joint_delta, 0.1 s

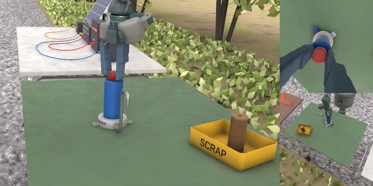R joints -12 38 105 0 37 140, 559 115 959, 0 0 -100, 79 -61 0, 31. Torso joints 264. Camera 477 -971 1250, 13 94 -30, 99 -12 6

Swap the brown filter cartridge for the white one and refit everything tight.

R503499506500499734491
